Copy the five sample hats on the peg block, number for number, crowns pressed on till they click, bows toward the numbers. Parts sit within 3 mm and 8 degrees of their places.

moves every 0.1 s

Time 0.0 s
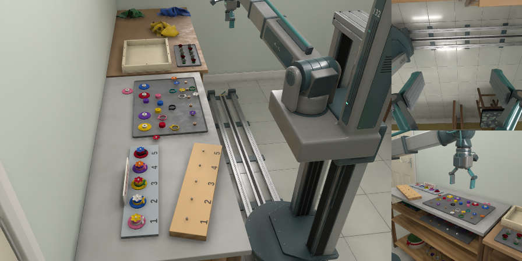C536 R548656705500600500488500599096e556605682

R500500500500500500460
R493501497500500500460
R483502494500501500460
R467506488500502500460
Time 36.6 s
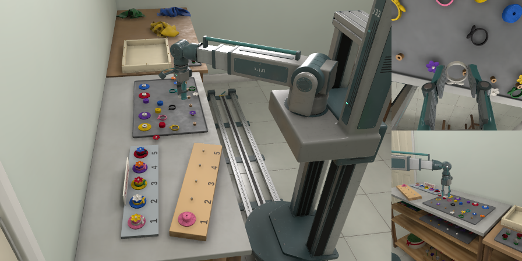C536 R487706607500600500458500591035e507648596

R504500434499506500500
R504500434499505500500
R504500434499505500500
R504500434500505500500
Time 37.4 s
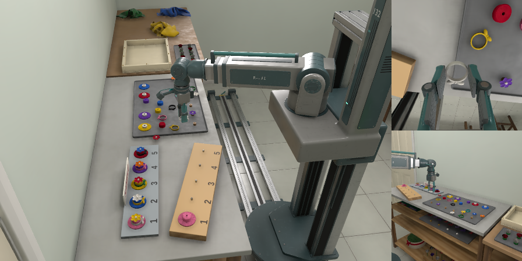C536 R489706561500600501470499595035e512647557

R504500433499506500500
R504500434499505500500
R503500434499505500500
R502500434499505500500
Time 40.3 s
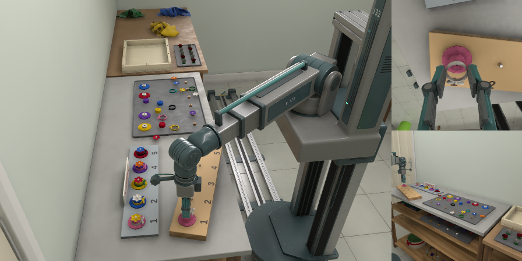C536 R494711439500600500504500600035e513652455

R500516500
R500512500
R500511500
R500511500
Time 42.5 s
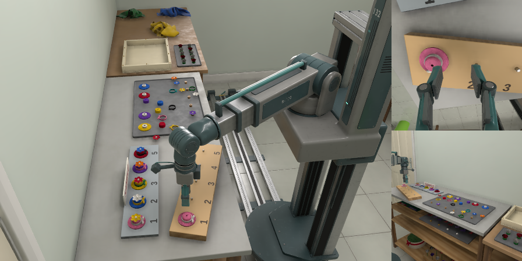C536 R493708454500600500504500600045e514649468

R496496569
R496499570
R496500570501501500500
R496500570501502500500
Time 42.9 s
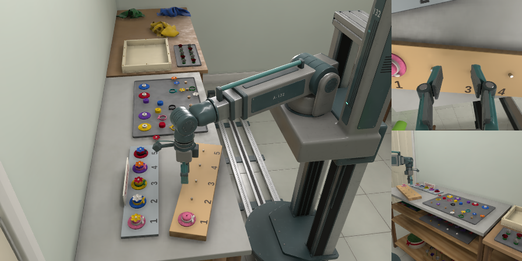C536 R492707478500600499506501600045e515648489

R496500570
R496500570
R496500570501501500500
R495500570501502500500
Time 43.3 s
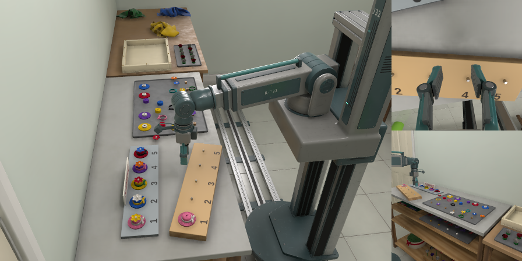C536 R491707502500600499507501600045e515648509

R494500570
R494501570501502500500
R495501570
R497501570501502500500
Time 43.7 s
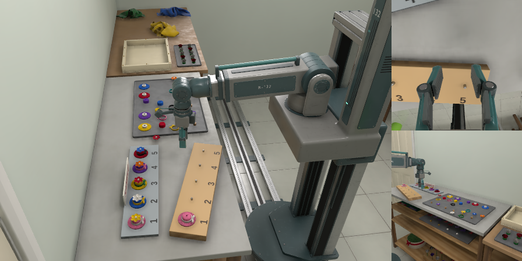C536 R490707527500600499510501600045e515648528

R498500570
R497500570
R496500570501501500500
R495500570501502500500
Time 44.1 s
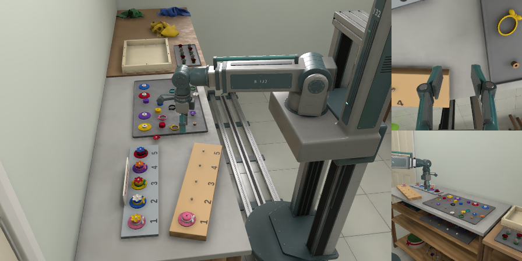C536 R490707551500600499511501599045e514648547

R496500570
R496500571
R496500571501501500500
R495500571501502500500
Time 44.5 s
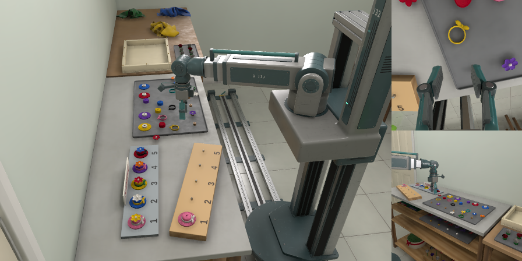C536 R489707575500600499513501599045e512648567

R495500570
R495500570
R495501570501501500500
R495501571501502500500
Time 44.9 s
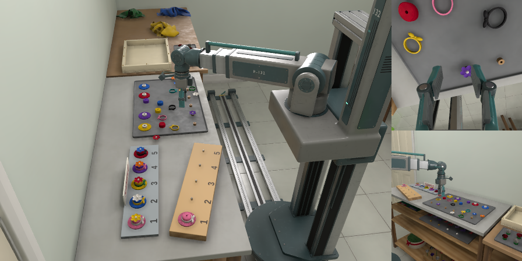C536 R488707599500600499515501599045e509649587

R495501570
R496503570
R496507569501501500500
R496511569501502500500
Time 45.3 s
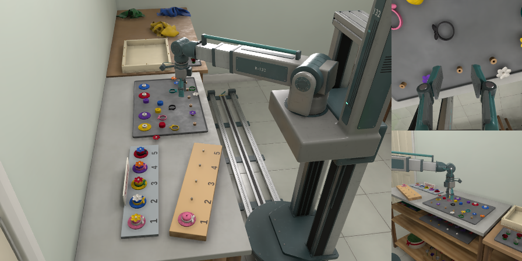C536 R487708624500600499516501599045e506650609

R496513568
R496513565
R497511560501501500500
R497508550
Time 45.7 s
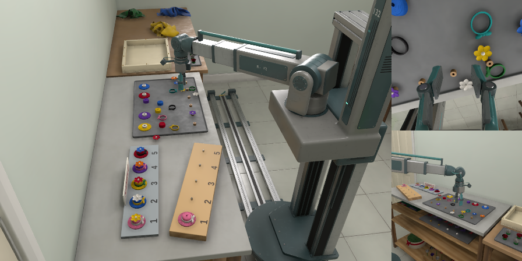C536 R485713647500600500518500598045e504653630

R498504539
R499502523
hold
R500500502500500500500
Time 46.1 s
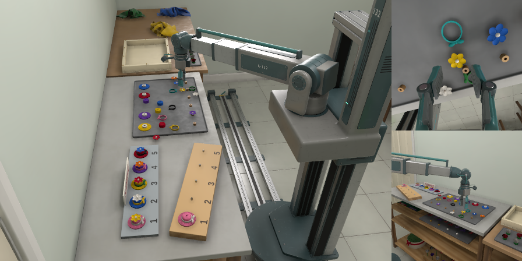C536 R485714657500600500518500598045e502655639

hold
hold
R500510500
R500520500
R500526500
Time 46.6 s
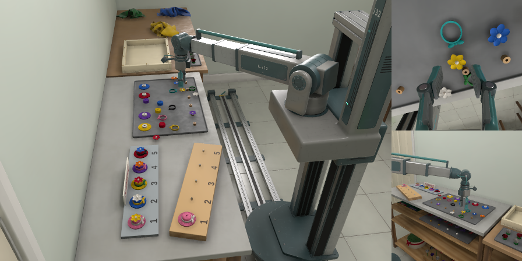C536 R485717657500600500518500598045e502657639

R500523500
R500517500
R500511500
hold
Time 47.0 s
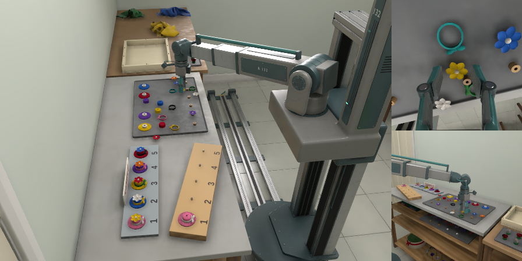C536 R485724657500600500518500598045e502663639

hold
hold
R500500500500500500460
R500500500500500500460
R500500500500500500460
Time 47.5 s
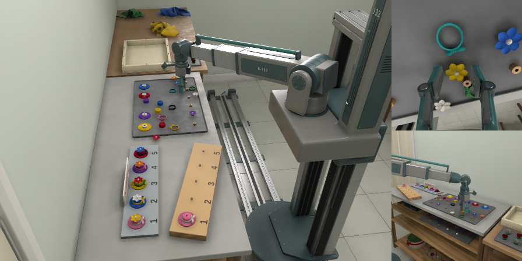C536 R485724657500600500518500598039e502663639

R500500500500500500460
R500500500500500500466
hold
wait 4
R500489500
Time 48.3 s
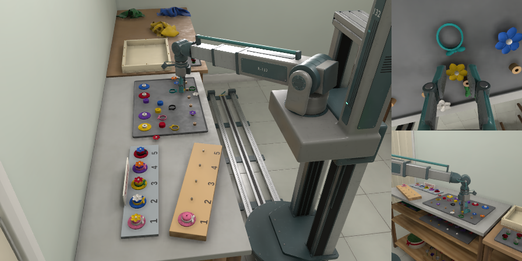C536 R485724657500600500518500598032e502663639

R500478498
R500465491
R501460481
R502461465
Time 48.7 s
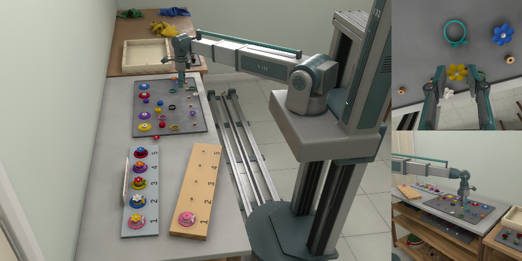C536 R485714654500600500518500598032e503655637

R503467451
R504477440500499500500
R504487435
R504494434
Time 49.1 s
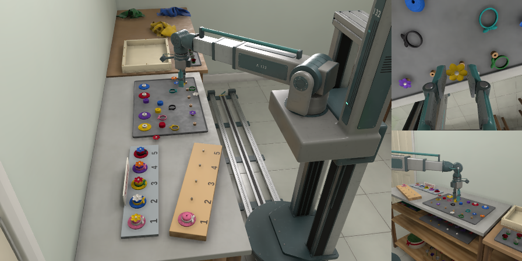C536 R486705636500600501518499598032e505647619

R503498434
R503499433499499500500
R503500433
R504500433
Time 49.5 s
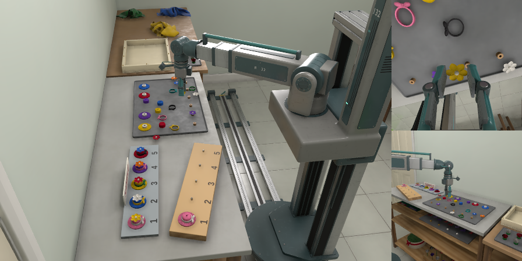C536 R487704612500600500517500599032e507646598

R504500433
R504500432
R504500432499499500500
R504500433
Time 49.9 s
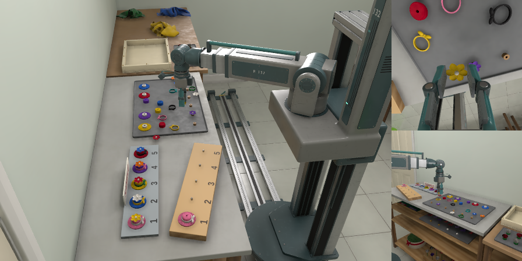C536 R488704589500600500516500599032e510646578

R504500433
R503500433500499500500
R503500433
R504500433
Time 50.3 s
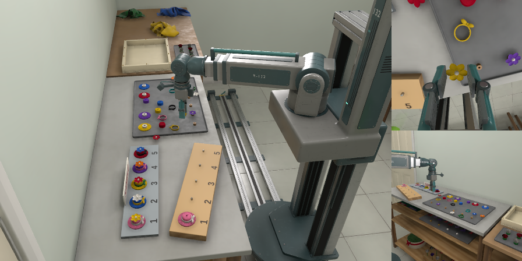C536 R489704565500600501515499599032e513646558

R504500433499499500500
R503501433
R502501433
R501500433
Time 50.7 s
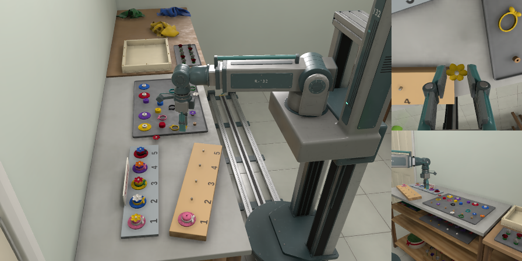C536 R490704542500600501514499599032e514646539

R501500433499499500500
R503500433
R505500433
R506500432
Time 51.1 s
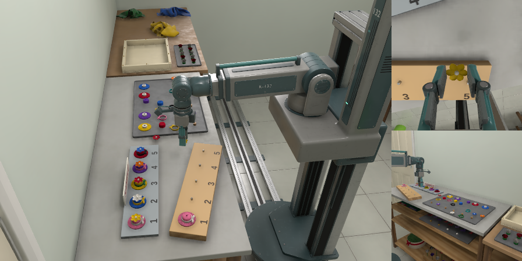C536 R490704519500600501514499599032e515646521

R505500432499499500500
R504500432
R503500433
R503500433499499500500
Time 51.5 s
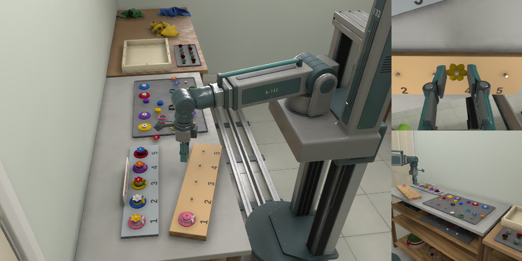C536 R492704495500600501513499599032e516646502

R503500433
R503500432
R503500432
R503500432499499500500
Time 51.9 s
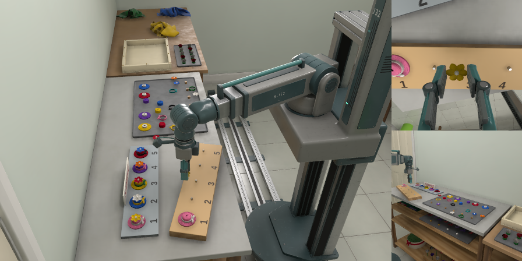C536 R493704472500600501512499599032e515646483

R503500433
R503500436
R502500441
R502500451
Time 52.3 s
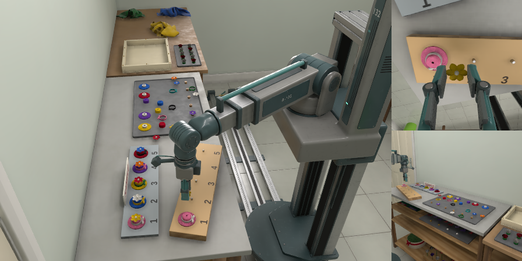C536 R494704449500600501511499599032e514646464

R502500462
R501500477
hold
hold
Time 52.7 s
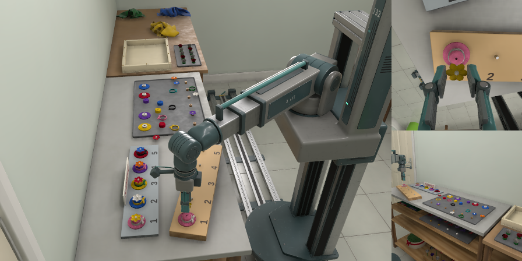C536 R494704439500600500511500599032e513646455

R500500500
hold
R500502500
R500510501
R500519501
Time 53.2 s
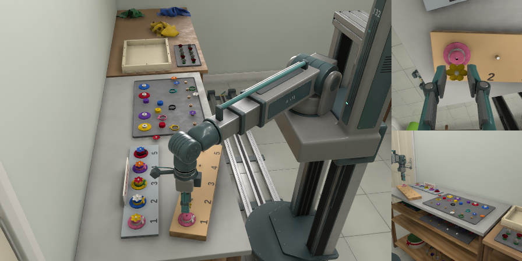C536 R494705439500600500511500599032e513647455

R500523501
R500521500
R500516500
R500512500
